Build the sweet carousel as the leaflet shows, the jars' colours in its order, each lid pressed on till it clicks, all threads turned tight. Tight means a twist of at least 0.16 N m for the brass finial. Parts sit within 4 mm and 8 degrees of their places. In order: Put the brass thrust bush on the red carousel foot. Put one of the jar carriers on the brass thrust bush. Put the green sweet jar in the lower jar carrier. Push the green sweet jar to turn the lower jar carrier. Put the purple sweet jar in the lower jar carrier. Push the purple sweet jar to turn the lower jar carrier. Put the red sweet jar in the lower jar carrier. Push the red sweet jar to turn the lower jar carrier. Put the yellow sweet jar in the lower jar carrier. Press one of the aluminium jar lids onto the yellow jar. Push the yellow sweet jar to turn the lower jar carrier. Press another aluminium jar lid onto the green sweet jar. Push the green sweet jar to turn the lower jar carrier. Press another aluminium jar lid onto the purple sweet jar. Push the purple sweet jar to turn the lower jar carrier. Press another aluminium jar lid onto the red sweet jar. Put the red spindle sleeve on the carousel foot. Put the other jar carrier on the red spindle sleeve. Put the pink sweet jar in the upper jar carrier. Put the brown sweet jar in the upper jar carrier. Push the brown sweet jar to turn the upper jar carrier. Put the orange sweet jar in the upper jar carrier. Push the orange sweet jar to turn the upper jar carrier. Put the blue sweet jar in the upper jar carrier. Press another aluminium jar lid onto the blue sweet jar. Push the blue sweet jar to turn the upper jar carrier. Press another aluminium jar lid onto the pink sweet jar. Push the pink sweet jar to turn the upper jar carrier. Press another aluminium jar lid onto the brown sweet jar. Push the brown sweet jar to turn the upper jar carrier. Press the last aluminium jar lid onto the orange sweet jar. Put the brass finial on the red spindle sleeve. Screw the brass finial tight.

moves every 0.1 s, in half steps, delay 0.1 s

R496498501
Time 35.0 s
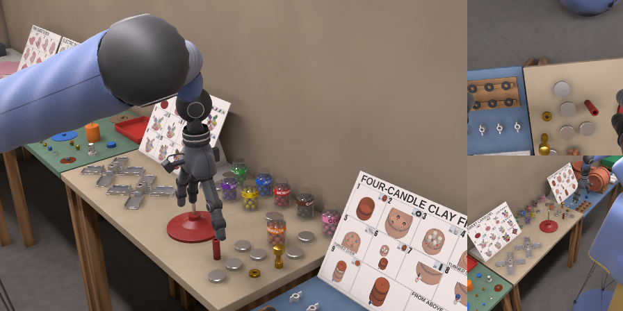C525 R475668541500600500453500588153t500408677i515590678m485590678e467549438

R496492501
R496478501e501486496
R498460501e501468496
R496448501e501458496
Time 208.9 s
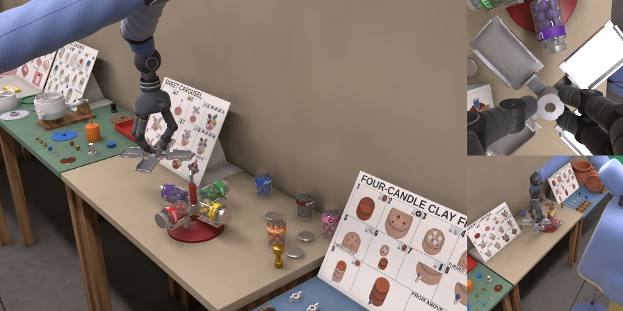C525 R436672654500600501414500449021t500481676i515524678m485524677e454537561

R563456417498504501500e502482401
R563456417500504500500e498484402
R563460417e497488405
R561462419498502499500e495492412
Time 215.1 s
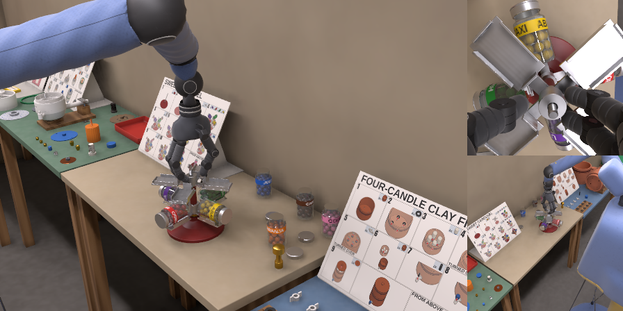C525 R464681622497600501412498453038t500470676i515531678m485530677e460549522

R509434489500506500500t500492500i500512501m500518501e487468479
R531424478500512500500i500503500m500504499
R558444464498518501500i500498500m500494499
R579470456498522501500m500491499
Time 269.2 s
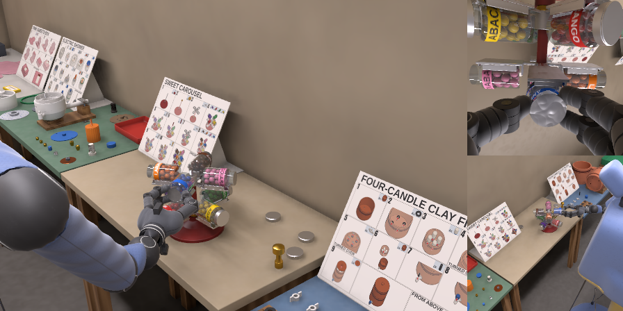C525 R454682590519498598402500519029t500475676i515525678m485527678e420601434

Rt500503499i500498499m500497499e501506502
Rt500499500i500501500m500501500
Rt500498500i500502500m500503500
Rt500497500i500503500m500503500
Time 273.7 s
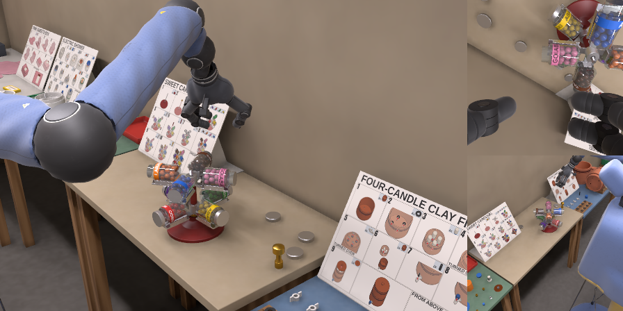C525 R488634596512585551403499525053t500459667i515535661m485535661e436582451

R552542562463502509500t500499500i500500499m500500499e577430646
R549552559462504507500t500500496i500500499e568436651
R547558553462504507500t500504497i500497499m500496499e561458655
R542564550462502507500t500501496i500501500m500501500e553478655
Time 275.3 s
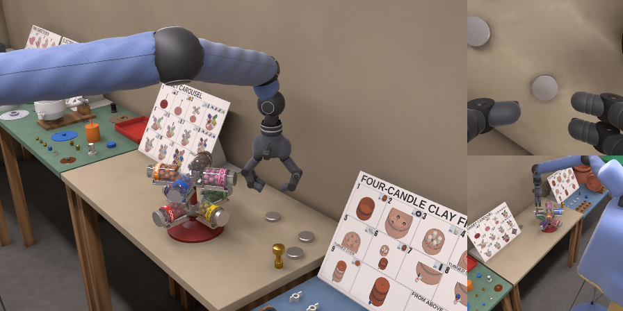C525 R519702629499600500404499529049t500464659i515535661m485535660e465575542

hold
hold
hold
R498518501
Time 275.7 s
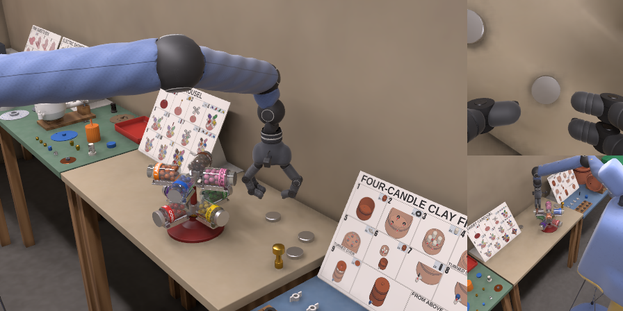C525 R519706629499600500404500529049t500464659i515535661m485535660e465579543

R499542502
R496566501
R498572501
R498556501
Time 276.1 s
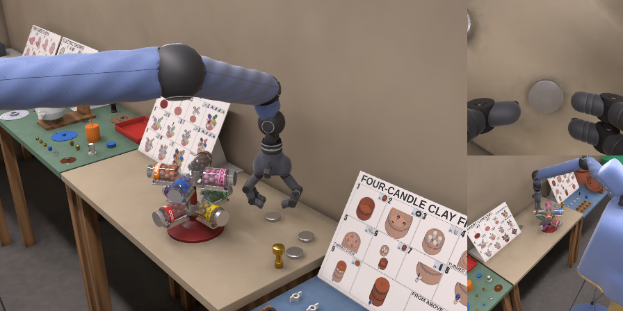C525 R520716629499600500404499529049t500464659i515535661m485535660e465584544

R496530501
R496510501
hold
hold
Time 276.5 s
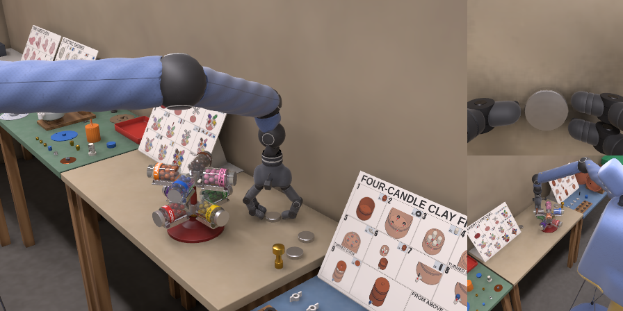C525 R520723629500600500404499529049t500464659i515535661m485535660e465590546

Rt500504499i500496499m500495499
Ri500495499
Rm500495500
Rt500506500i500495500m500495500
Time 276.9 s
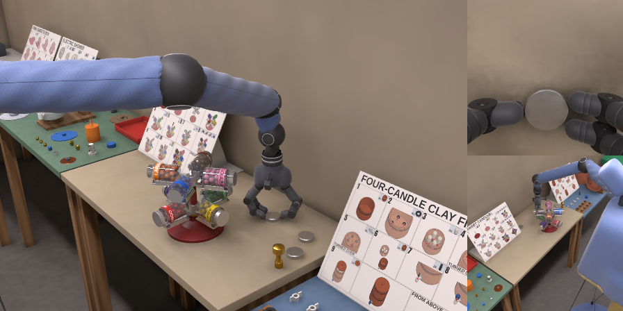C525 R520723629500600500404500529042t500467658i515531660m485531660e465590546

Ri500495500m500495500
Ri500495500m500495500
Rt500499500i500499500m500499500
Rt500502498i500497498m500498498
hold
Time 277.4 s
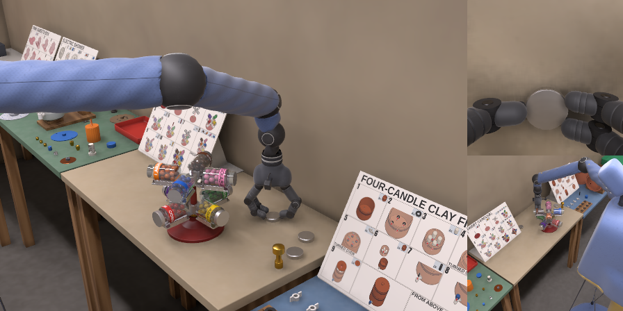C525 R520723629500600500404500529036t500470658i515528661m485528660e465590546

Rt500504499i500497499m500497499
Ri500496499
hold
Rt500505498i500495498m500496499
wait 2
R498490499t500506498i500494498m500495499
R496480499
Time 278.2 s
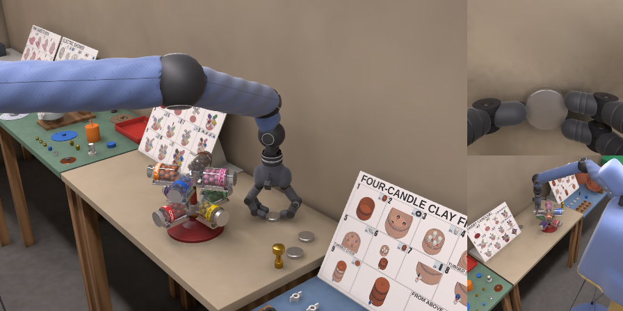C525 R520723629500600500404500529036t500470658i515528660m485528660e465590546

R496454499
R493428498e501462489
R490404495e499446484
R485392490
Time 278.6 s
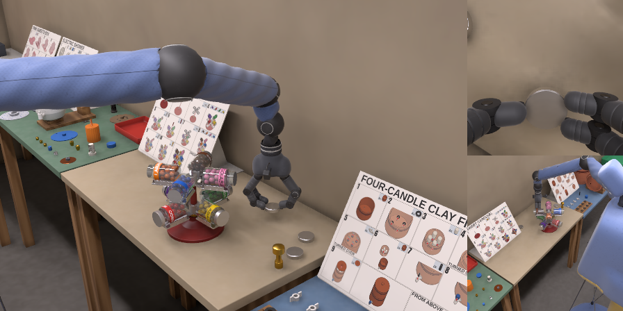C525 R519713629500600501404500529035t500470659i515528660m485527661e465584543

R482384489
R476388484
R473390481504500499500
R468392478510500497500e490454426
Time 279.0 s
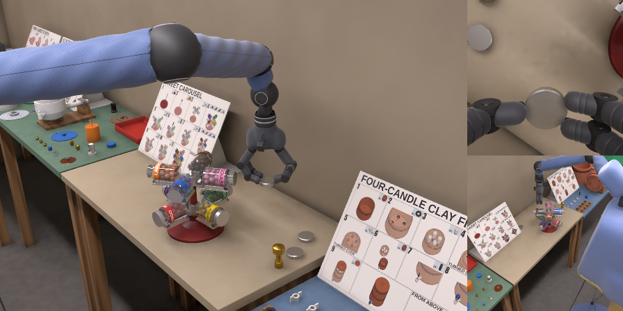C525 R515689626501600501404500529035t500470659i515528660m485527661e465571535

R465394473520500496500e485464394
R462396470527500494500e477468373
R459402466531500493500e468480357
R455404468535500492500e462498351
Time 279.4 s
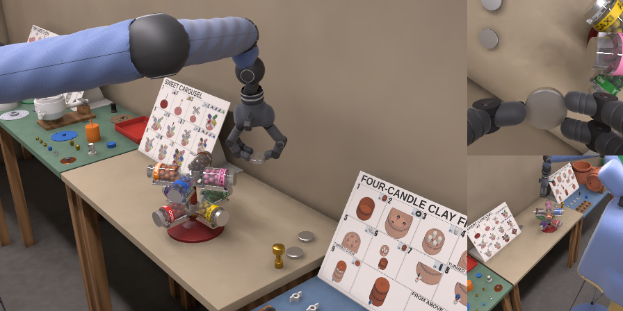C525 R508668620506598517404501529035t500470659i515528660m485527661e461562512

R452412464537500491500e454516347
R449416461537500491500e446528347
R442424459537498491500e437536352
R439428456537498491500
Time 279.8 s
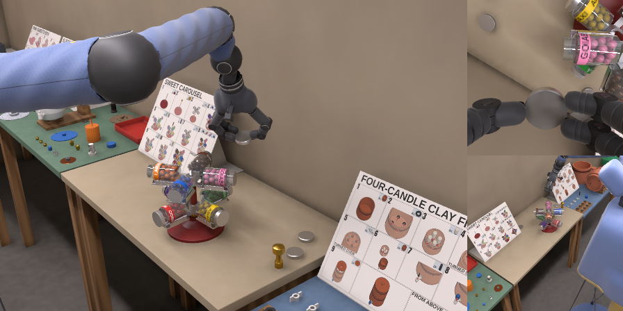C525 R499649613513590541404501529035t500470659i515528660m485527661e452563480

R434444453535498492500
R431460450533498492500
R428478448533498492500
R428498446533498492500
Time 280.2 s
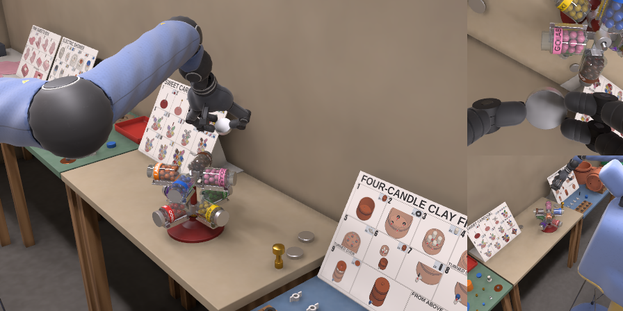C525 R486639603519577561404501529035t500470659i515528660m485527661e436573451

R428516446533498492500
R428534448535498492500
R431550450536500489500
R434568453536500489500e371556409
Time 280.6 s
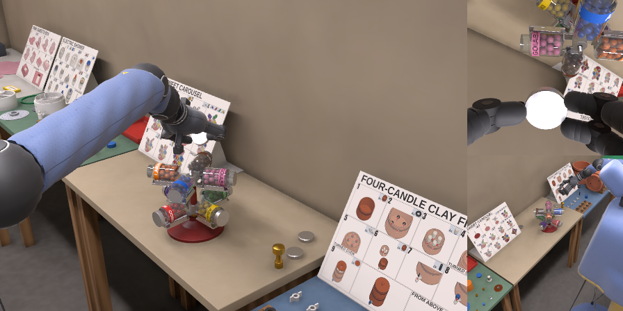C525 R471643592523560577404500528035t500470659i515528660m485527661e415587428

R436580454539498491500e382546427
R439588458541498490500e405534449
R444594458540500488500e438514468
R452594464538500489500t500507497m500495497e480506489
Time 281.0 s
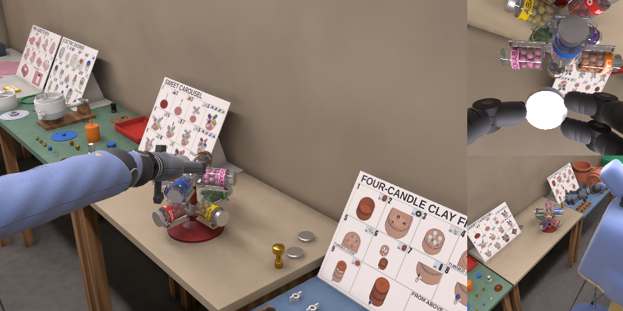C525 R459659584526535590404500528035t500470659i515528660m485527661e392596413

R457590469535500490500e520502513
R465580475530500489500
R473566481524500491500
R480548489517500493500
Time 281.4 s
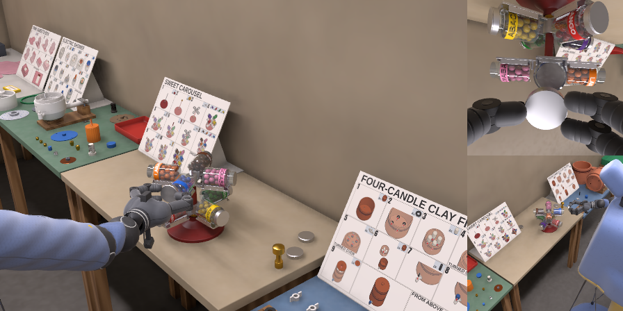C525 R451676578528512595404500528035t500470659i515528660m485527660e395596414

R486524496510500497500
hold
hold
hold
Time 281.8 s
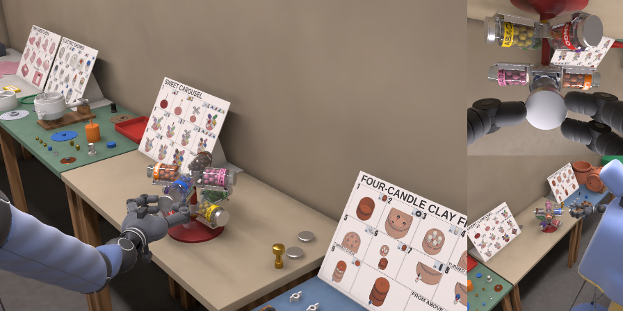C525 R449680577528506596404500528035t500470659i515528660m485527660e404596420

hold
hold
R498500501
hold
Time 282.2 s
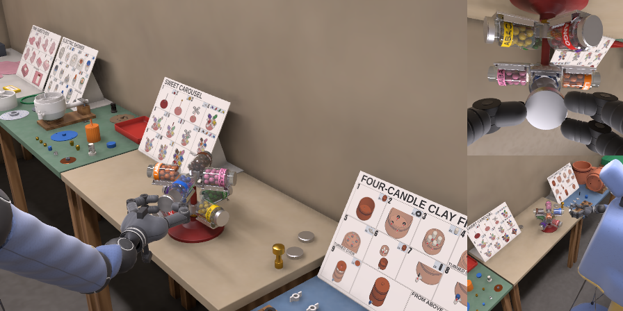C525 R449680577528506596404500528035t500470659i515528660m485527660e405596421

R498498501
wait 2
R500496508496500501500
R503494518490500501500t500510495i500492497m500492497
R507492529482500503500t500514494i500489496m500489496e494494495
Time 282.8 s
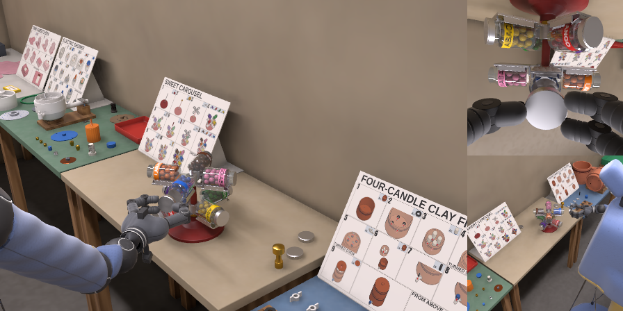C525 R450681578528508596404500528035t500470659i515528660m485527660e405596420

R509492537477500507500e496490493
R507494531479500506500t500515493i500488495m500488495e497492497
R505494524484500503500
R503494518t500514493
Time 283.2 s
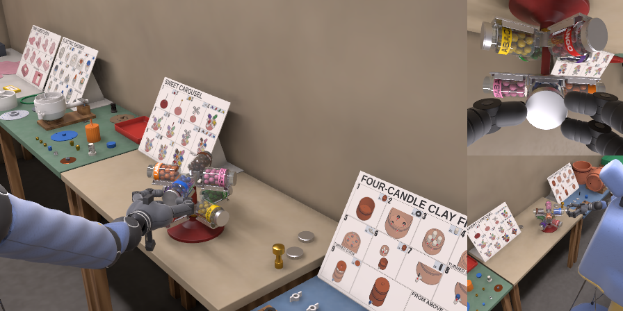C525 R452681584527521594404500528035t500471659i515528661m485527660e405594421

R502496514496500501500
R501500510
R498504507502500499500
R497508505506500498500
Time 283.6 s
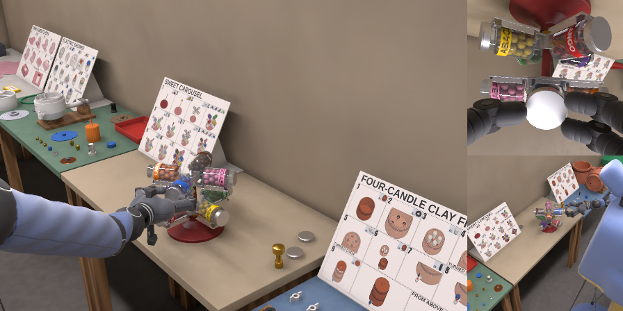C525 R453680587527524593404500528035t500470659i515528661m485527660e407594422

R499508504510500497500
R500506508519500494500e539514532
R499506511527500492500e548528542
R502504512528502490500e549540544
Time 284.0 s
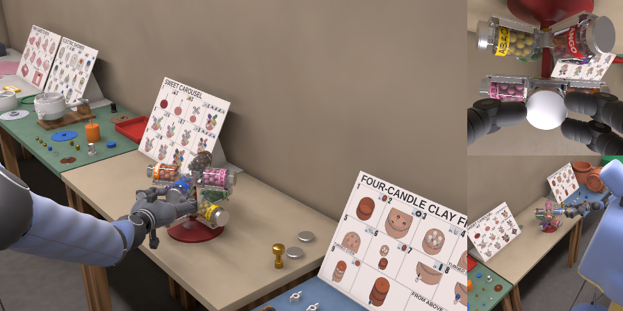C525 R453682588527516595404500527035t500470659i515528661m485527660e412596426

R500498513528502490500e544544541
hold
R496498507513500496500
R497498505
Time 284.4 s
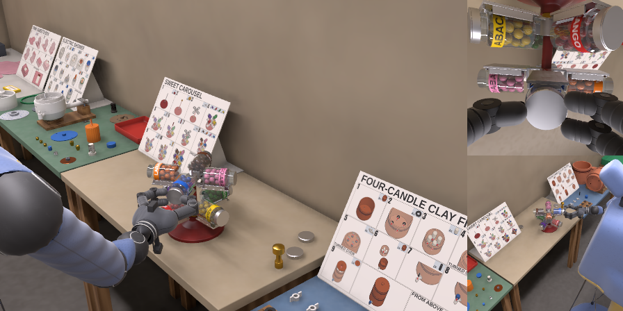C525 R454682590528501596404501528035t500470659i515528661m485527660e419602432

hold
R497498505t500517491i500486494m500486494
R498502509502500499500t500520490i500484493m500484493
R500508515504500499500i500483493
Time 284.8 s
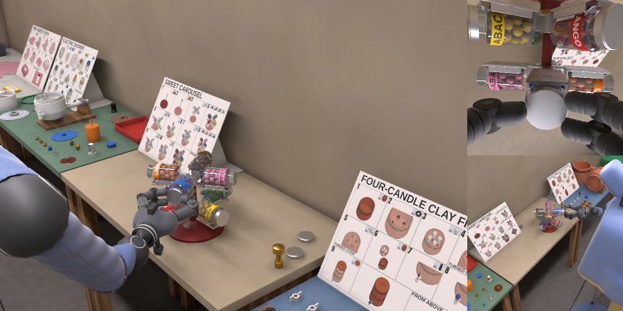C525 R454682590528499596404500528035t500470659i515528661m485527660e420603433

R501508518504500499500m500483493
R502504522504500499500i500483492
R502502522
hold
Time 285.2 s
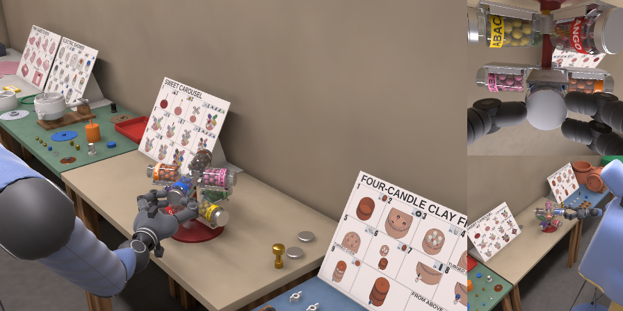C525 R454684590528496596404500528035t500470659i515528660m485528660e422605436

hold
R499494511496500501500
R496488501492500502500t500515493i500487495m500487495
R498488501492500502500t500505498i500495499m500495499
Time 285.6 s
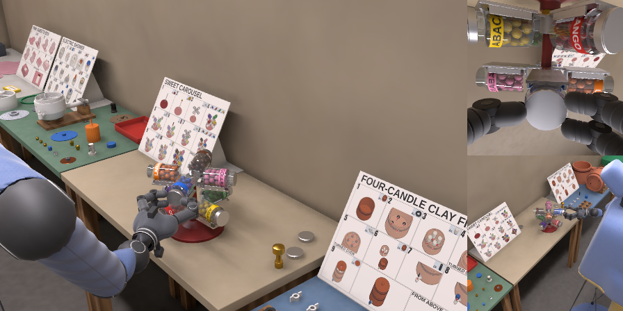C525 R454683590528497596404500528035t500470659i515528660m485527660e421604434

Rt500499500i500501500m500501500
R497494503t500498500i500502500m500502500
Rt500496500i500504500m500504500
Rt500495501i500505500m500505500
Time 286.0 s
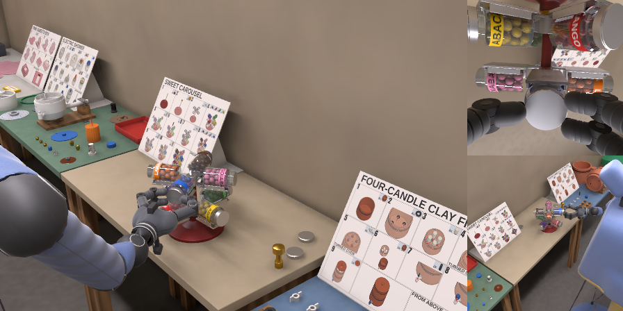C525 R453682591528500596404500528037t500469658i515529660m485528660e420603433

Rt500495501i500506501m500506501
Rt500497501
Rt500498501
Rm500501501
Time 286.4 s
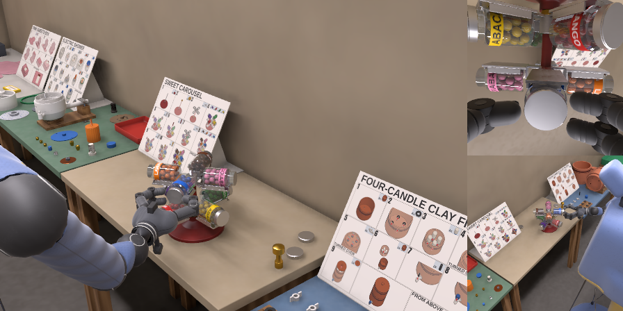C525 R453682590528500596404500528048t500464659i515534661m485534661e419602433

Rm500501501
R498498507
R494496514
R479496521498500499500
R462496526496500499500
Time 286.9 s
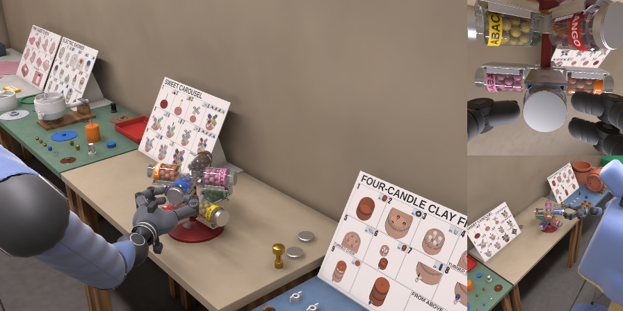C525 R453682592528500596404500528050t500463660i515535661m485536662e420603434

R445496531496500501500
R430496540
R427498549498500501500
R434500557e533532540
